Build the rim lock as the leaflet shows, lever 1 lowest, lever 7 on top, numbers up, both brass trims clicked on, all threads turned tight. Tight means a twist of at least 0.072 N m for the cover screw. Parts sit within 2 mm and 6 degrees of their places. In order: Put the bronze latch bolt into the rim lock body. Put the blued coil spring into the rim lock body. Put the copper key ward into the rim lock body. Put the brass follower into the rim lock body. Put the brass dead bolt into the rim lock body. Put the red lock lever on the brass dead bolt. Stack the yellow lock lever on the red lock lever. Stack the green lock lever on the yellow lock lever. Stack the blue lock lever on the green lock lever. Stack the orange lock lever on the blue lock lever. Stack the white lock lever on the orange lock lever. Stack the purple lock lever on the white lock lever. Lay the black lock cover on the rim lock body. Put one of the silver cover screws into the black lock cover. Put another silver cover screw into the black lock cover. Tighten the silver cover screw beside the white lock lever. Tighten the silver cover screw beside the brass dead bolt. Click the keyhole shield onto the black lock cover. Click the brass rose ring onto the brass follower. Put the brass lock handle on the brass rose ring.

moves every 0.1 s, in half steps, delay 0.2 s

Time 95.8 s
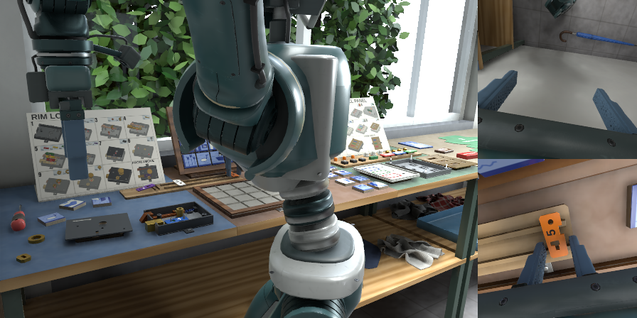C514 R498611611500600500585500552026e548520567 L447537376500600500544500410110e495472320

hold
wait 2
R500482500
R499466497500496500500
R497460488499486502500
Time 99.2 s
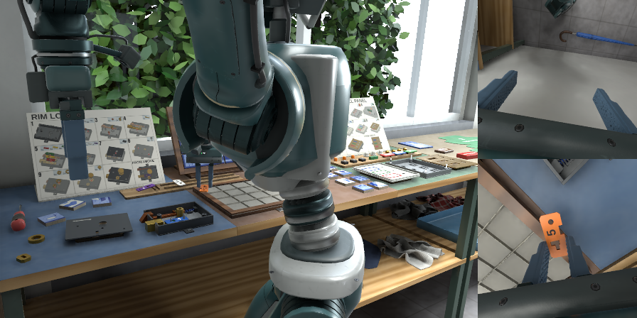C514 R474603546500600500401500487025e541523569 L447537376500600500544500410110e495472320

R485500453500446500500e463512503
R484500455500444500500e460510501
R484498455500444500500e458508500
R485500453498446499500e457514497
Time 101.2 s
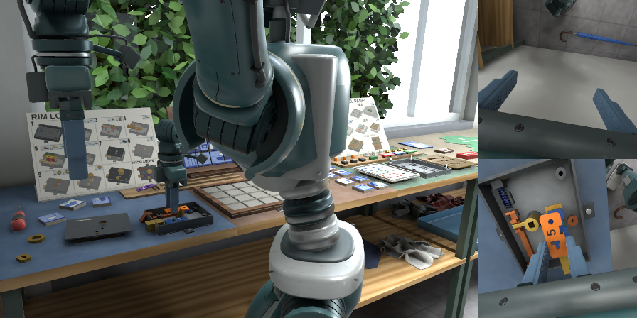C514 R457604500500600500551500414025e498535562 L447537376500600500544500410110e495472320

R504504497
R505510494
R503514495
R501514498
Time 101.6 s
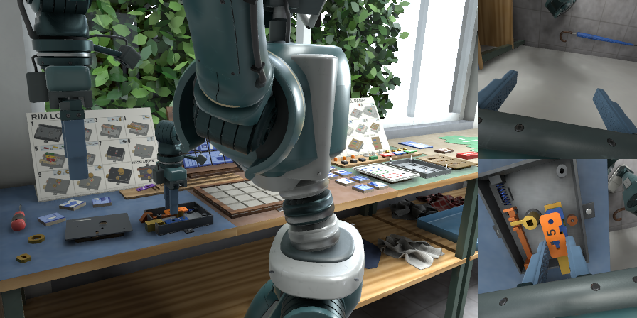C514 R458605499500600500552500414025e497536561 L447537376500600500544500410110e495472320

R500514500
R500516500
R500516500
R500516500
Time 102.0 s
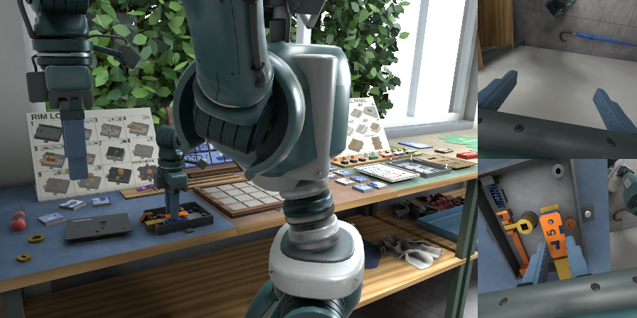C514 R458608499500600500552500414025e497537561 L447537376500600500544500410110e495472320

hold
hold
hold
R500502500500500500510
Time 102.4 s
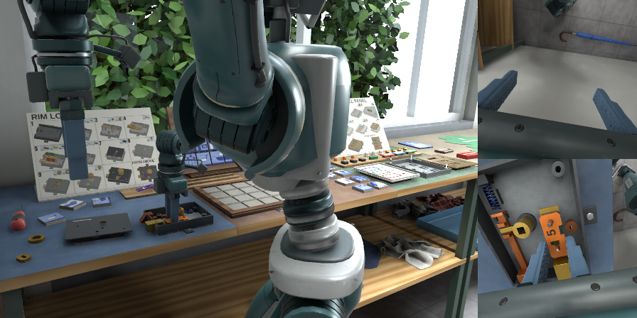C514 R458611499500600500552500414025e497538561 L447537376500600500544500410110e495472320

R500502500500500500505
hold
hold
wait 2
R500480500
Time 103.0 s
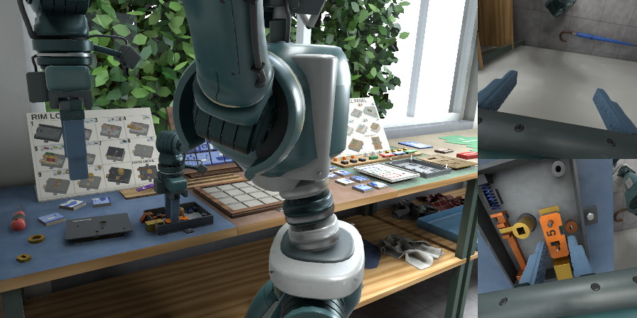C514 R458611499500600500552500414030e497538561 L447537376500600500544500410110e495472320

R499462506500504500508
R496462531500518500500
R494472559500532500500
R491484589500548500500
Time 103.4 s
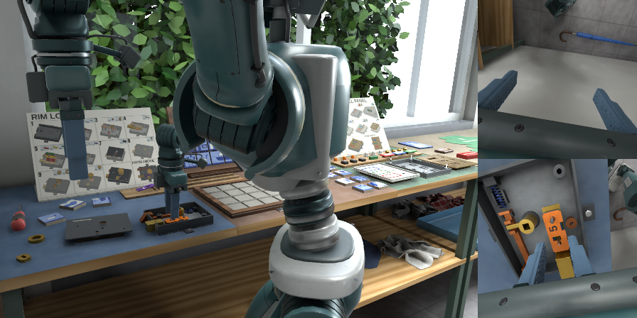C514 R457604503500600500544500410038e499535562 L447537376500600500544500410110e495472320

R490496606500558500500
R490500615500562500500
R489500617500562500500
R488500614500562500500
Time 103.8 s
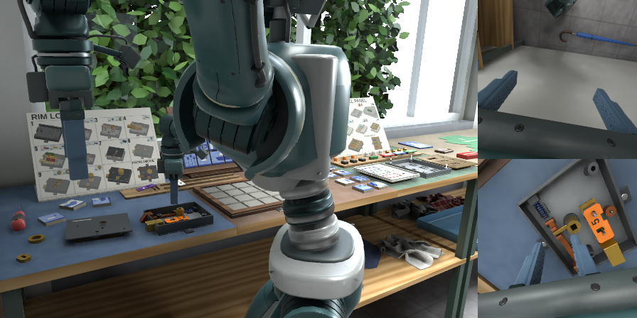C514 R456603523500600500507500400038e514531568 L447537376500600500544500410110e495472320

R489500617500562500500
R489500617500562500500
R488500614500562500500
R488500614500562500500
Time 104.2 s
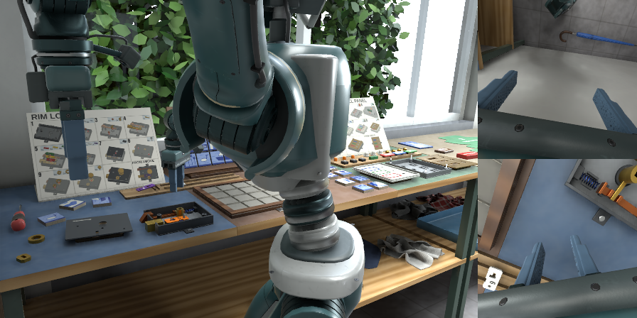C514 R454603549500600500461500408038e523528569 L447537376500600500544500410110e495472320

R488500614502562501500
R491502604502556501500
R490504591500548500500e487498498
R494516559500532500500e483500499
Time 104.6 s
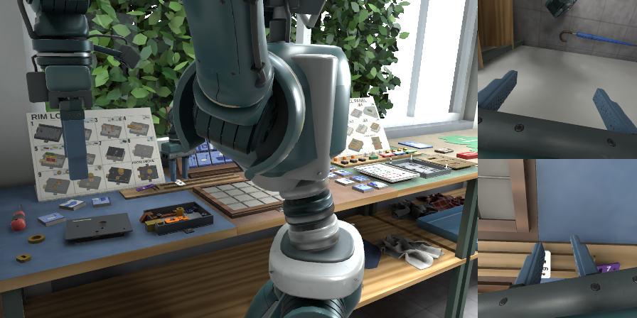C514 R452603573500600500424500435038e524528569 L447537376500600500544500410110e495472320

R495524529502516501500
R498518510
R501506503
hold
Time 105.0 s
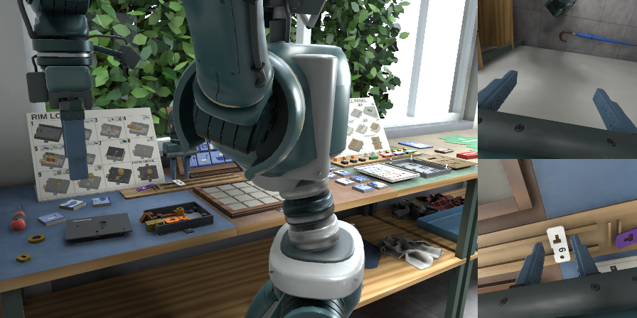C514 R451607582500600500415500448038e521528569 L447537376500600500544500410110e495472320

hold
R499510497
R500518496
R500520496
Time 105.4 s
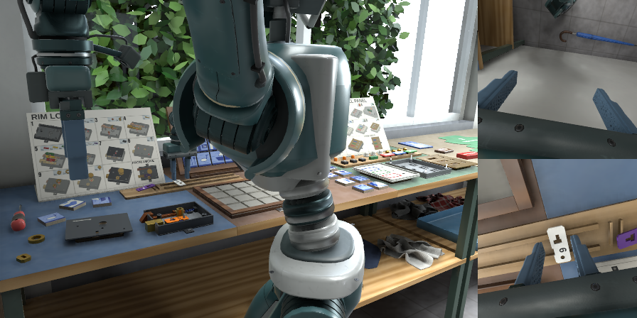C514 R451608582500600500415500448038e521529569 L447537376500600500544500410110e495472320

R499516497
hold
R500502500
R500500500500500500462
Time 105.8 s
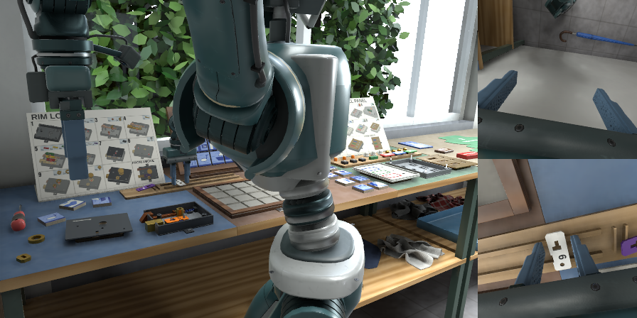C514 R451611581500600500415500448038e520530569 L447537376500600500544500410110e495472320

hold
hold
hold
hold
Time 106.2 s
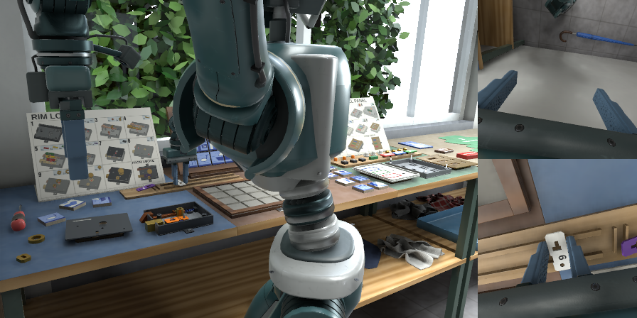C514 R451611581500600500415500448026e520530569 L447537376500600500544500410110e495472320

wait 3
R500484500
R501466498500502500500
R502460486500508500500
R504466469501518498500
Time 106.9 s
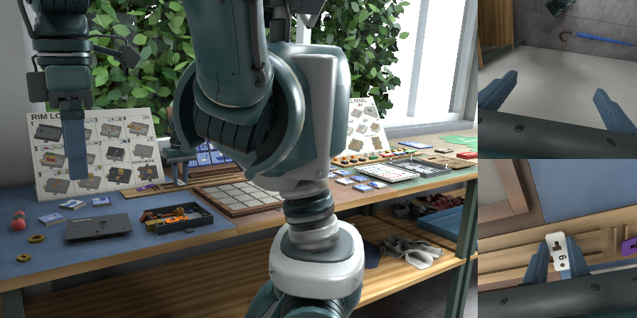C514 R451609581500600500415500448025e521529569 L447537376500600500544500410110e495472320

R505480443500532500500
R507492419500544500500
R509498407500552500500
R508500404498554499500
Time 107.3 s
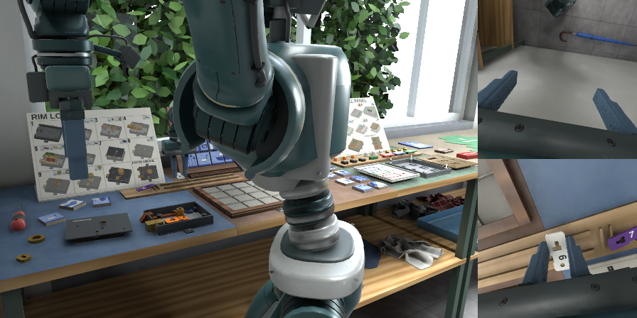C514 R452603572500600500407500464025e524527569 L447537376500600500544500410110e495472320

R510502400497556501500
R510502400500556500500
R509500402500556500500
R508500404500556500500e475508497
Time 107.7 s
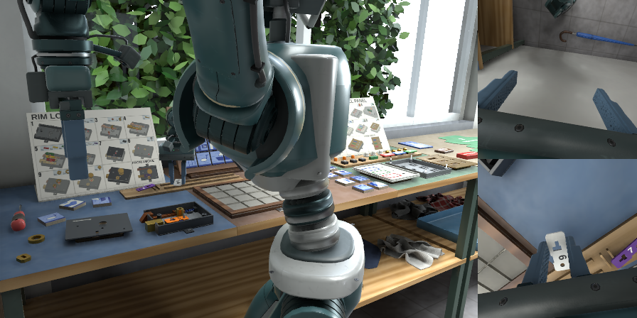C514 R453603550500600500400500504025e523528569 L447537376500600500544500410110e495472320

R510500400500556500500e465508494
R509500402499554502500e461510493
R509500402499556502500
R510500405500556500500
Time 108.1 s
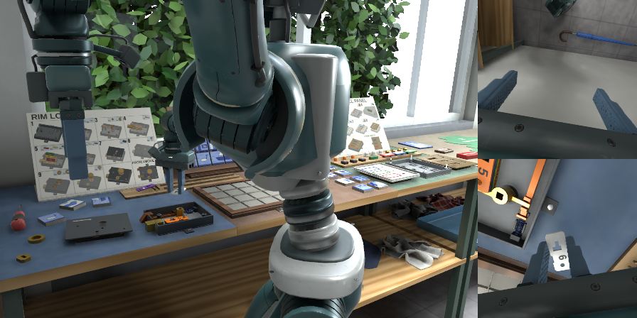C514 R455603529500600500410500544025e515531568 L447537376500600500544500410110e495472320

R510500405498554499500
R507502410498550499500
R506506432500538500500
R504510458500526500500
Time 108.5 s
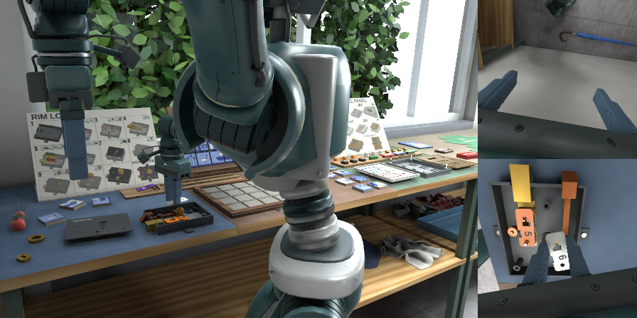C514 R457603507500600500435500576025e503537563 L447537376500600500544500410110e495472320

R503508479
R503504495500504500500
R500500500
hold
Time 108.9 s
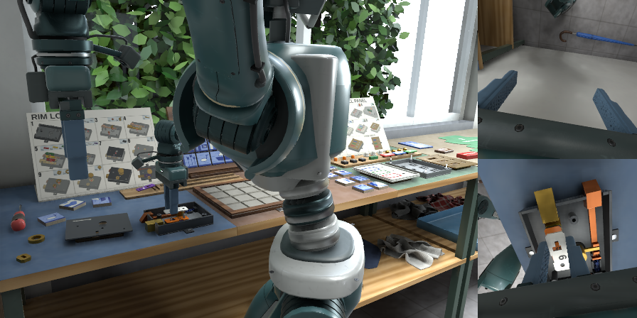C514 R457604499500600500448500585025e499539561 L447537376500600500544500410110e495472320

hold
R501506498
R502514496
R501516498
R500516500
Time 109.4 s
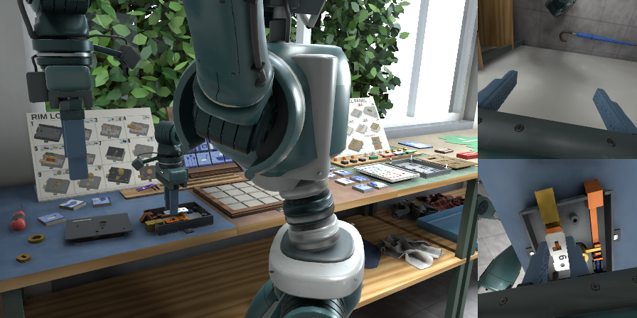C514 R458606499500600500448500585025e499540561 L447537376500600500544500410110e495472320

R500518500
R500518500
R500512500
hold
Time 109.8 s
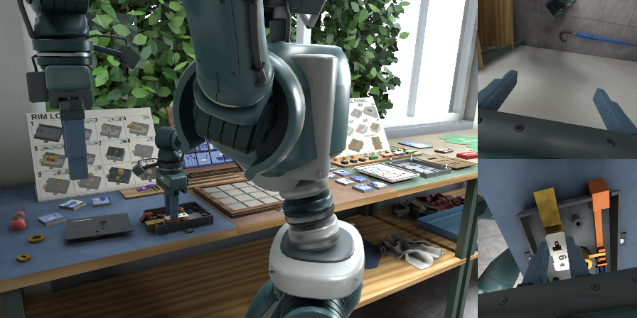C514 R457609499500600500448500585025e499542560 L447537376500600500544500410110e495472320

hold
R500500500500500500510
R500500500500500500505
hold
hold
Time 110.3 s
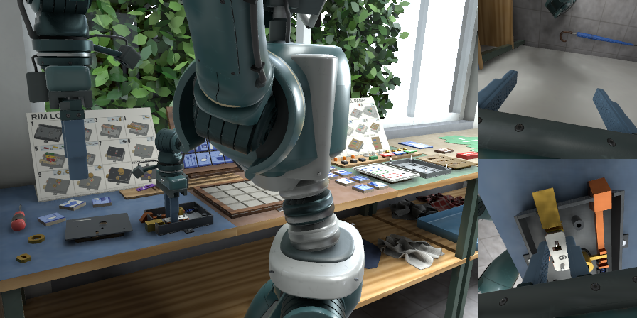C514 R457610499500600500448500585032e499542560 L447537376500600500544500410110e495472320

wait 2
R499482502
R497464505500500500508
R486464529501498498500
R473478556502498496500
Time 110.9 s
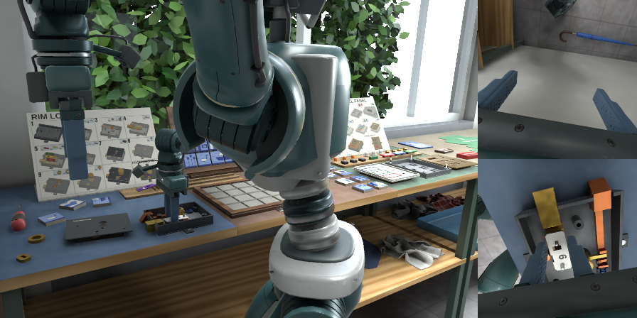C514 R457607499500600500448500585031e499540561 L447537376500600500544500410110e495472320

R464488580502498496500
R458496593503496495500
R455500600503496495500
R453500599503496495500
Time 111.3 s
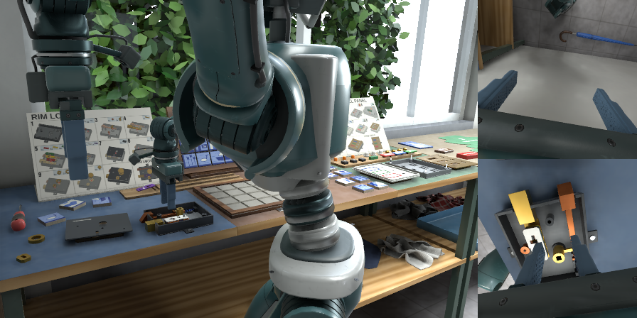C514 R451603513502600501447500585038e504536564 L447537376500600500544500410110e495472320

R453500599503496495500e496482503
R455498600504494495500e489484499
R453498599504494495500
R454500598504496495500
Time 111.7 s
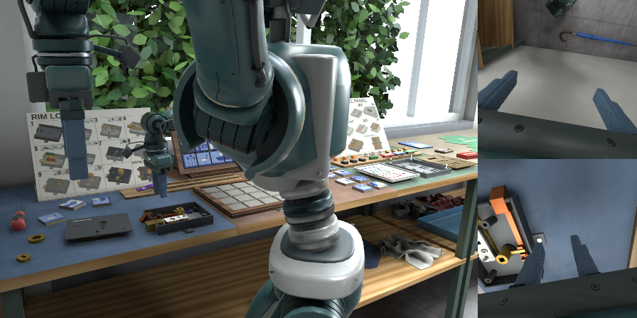C514 R441603535507600503444501583038e504532565 L447537376500600500544500410110e495472320

R454500598504496495500
R455500600504496495500
R456500592504496497500
R461502583504496497500
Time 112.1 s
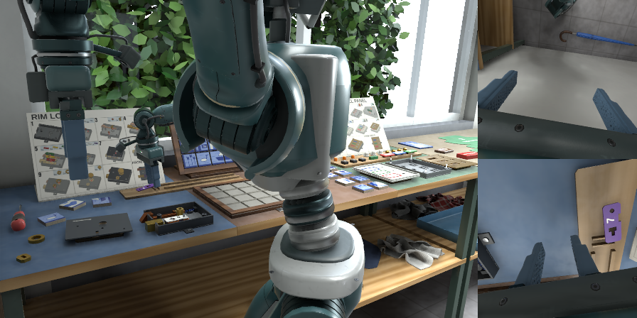C514 R432603557511599506441502581038e498533562 L447537376500600500544500410110e495472320

R473512556
R486520529503498499500
R495516511
hold
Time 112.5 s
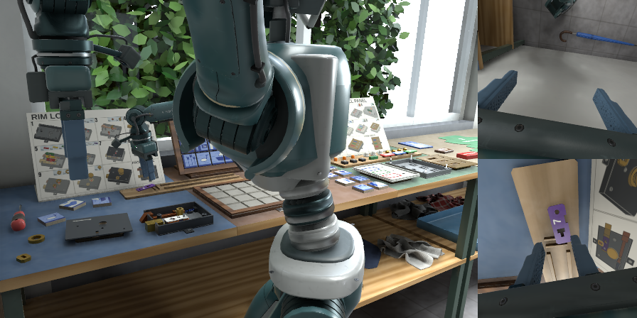C514 R425604573513599507440502580038e490534558 L447537376500600500544500410110e495472320

hold
hold
R501514498498500499500
R502526496
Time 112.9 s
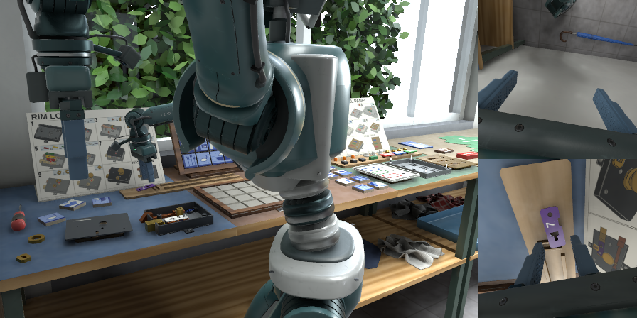C514 R424606573513599508439501579038e490534558 L447537376500600500544500410110e495472320

R500528496498502499500
R498522499
R500512500
hold
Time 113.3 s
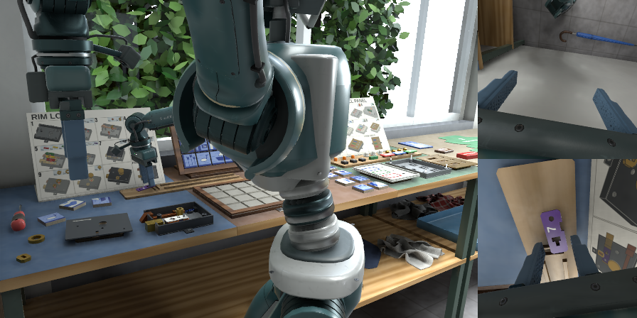C514 R425611573513599507440503580038e489537556 L447537376500600500544500410110e495472320

hold
R500500500500500500462
hold
hold
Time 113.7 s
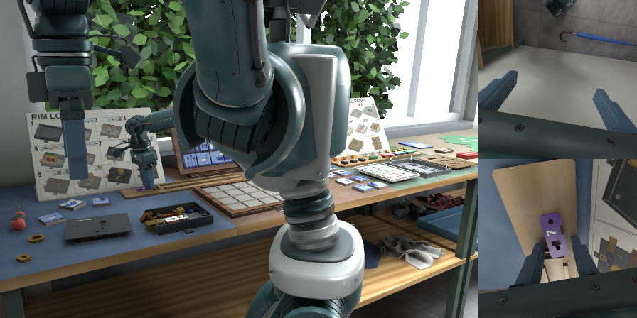C514 R425611573513599507440503580038e489537556 L447537376500600500544500410110e495472320

hold
hold
hold
hold
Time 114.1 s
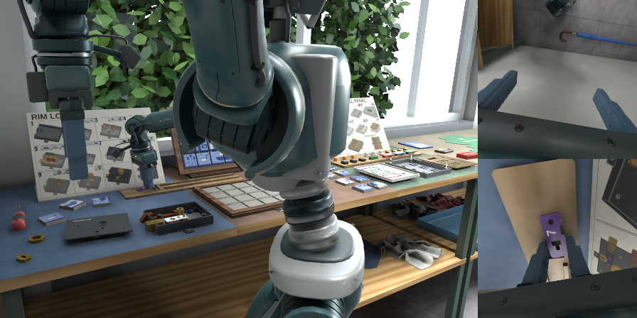C514 R425612573513599507440503580025e489537556 L447537376500600500544500410110e495472320

hold
R500482500
R501464498500496500500
R505460489499486502500
R509466480499476502500
R515478469499462502500
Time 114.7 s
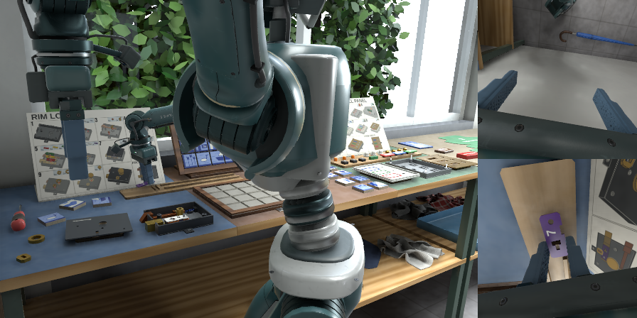C514 R425605571512599507434502575025e491534558 L447537376500600500544500410110e495472320

R517490459497448501500
R520496454497444501500
R522500453497444501500
R522502453497442501500
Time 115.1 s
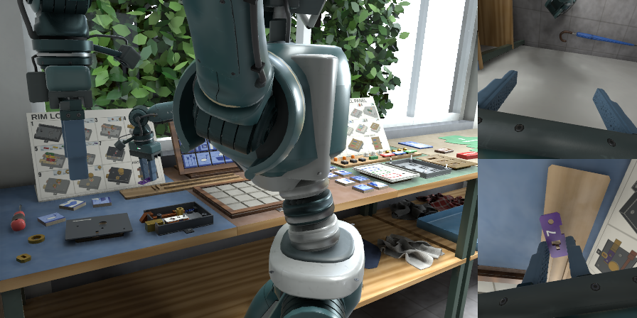C514 R429602564508599510413502550025e498532562 L447537376500600500544500410110e495472320

R520502454497444501500
R520500452497444501500
R522500453496444498500
R522500453496442498500
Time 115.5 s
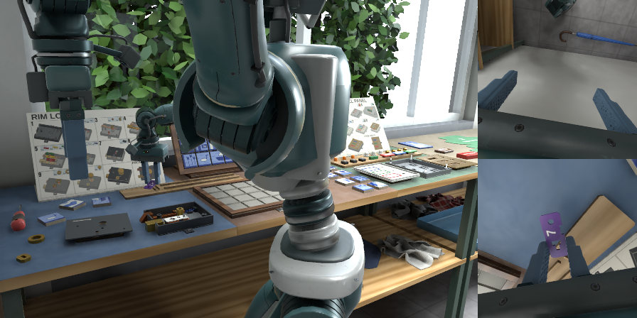C514 R433603553502599511400501509025e503532564 L447537376500600500544500410110e495472320

R520500452496442500500
R520500452498444499500
R521500450498442499500e507492503
R522500453496442498500
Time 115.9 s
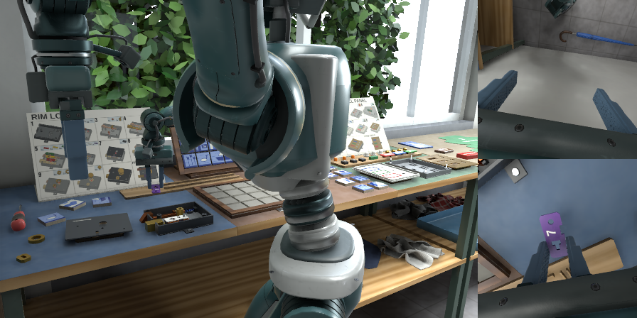C514 R438603542499600509406502465025e506531566 L447537376500600500544500410110e495472320

R522500453496444498500
R522502453496444498500
R521500450497444496500
R521500450499444497500
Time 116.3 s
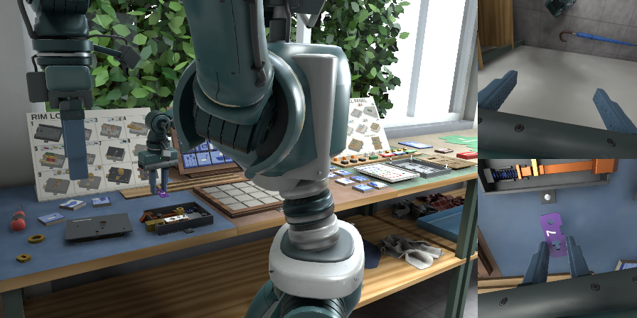C514 R442603532496600505430501428025e508531566 L447537376500600500544500410110e495472320

R523500451499444497500
R522500453497444496500
R523500451497442496500
R522500453499444497500
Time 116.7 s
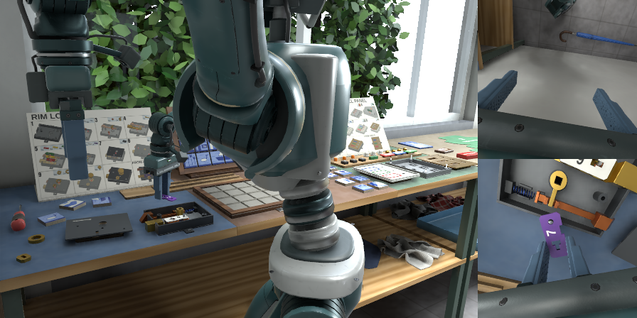C514 R447603521497600502467501406025e506531566 L447537376500600500544500410110e495472320

R523500451499444497500
R523500451499442497500e479498492
R524500454500444496500e477494493
R521500455500446496500
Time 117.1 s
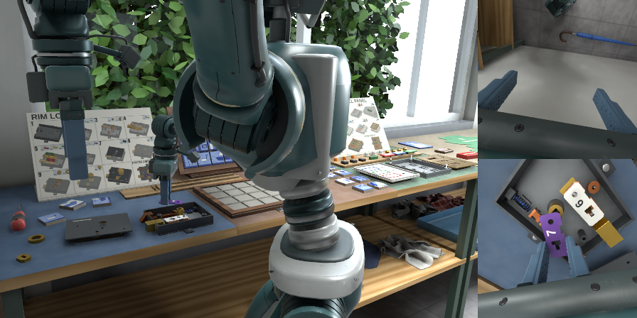C514 R453603509498600500515501401025e503532564 L447537376500600500544500410110e495472320

R521502457499448497500
R518506467501458498500
R513510477501472498500
R506508487500486500500
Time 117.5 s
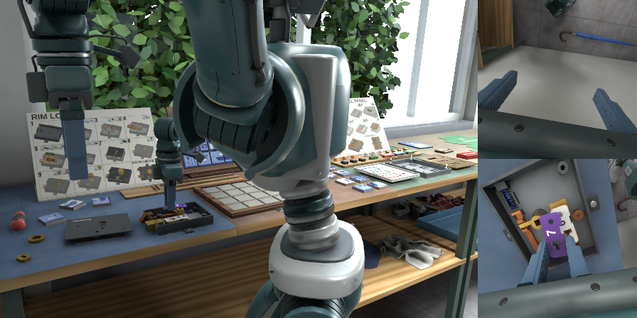C514 R457603501500600500546500411025e498532562 L447537376500600500544500410110e495472320

hold
hold
R500500500500500500500
hold
R501506498
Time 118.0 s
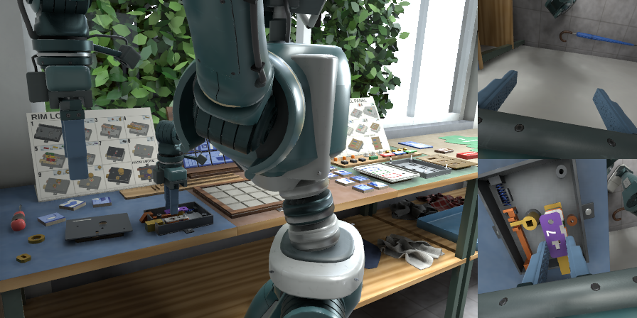C514 R457604500500600500552500414025e497533562 L447537376500600500544500410110e495472320

R501512494
R500514496
R501514498
R502516501
